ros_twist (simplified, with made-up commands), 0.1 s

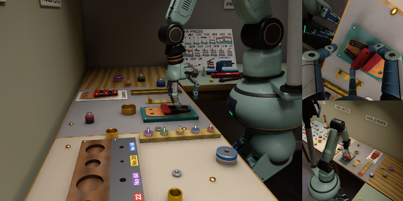R 274 155 59, -19 -6 -98, 95 26 -20, 87, tips 0 -52 147, 45 26 147, -45 26 147. Base. Camera 271 1074 379, 13 -93 -33, -99 -13 0

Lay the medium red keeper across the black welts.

twist: {linear: {x: -0.001, y: 0.003, z: -0.022}, angular: {x: 0.00, y: 0.00, z: 0.00}}
gripper: {position: 0.086}
thumb: {thumb_x: 0.000, thumb_y: 0.000, thumb_z: 0.000}
index: {index_x: 0.000, index_y: 0.000, index_z: 0.000}
middle: {middle_x: 0.000, middle_y: 0.000, middle_z: 0.000}
cmd_vel: {linear: {x: 0.000, y: 0.000}, angular: {z: 0.00}}
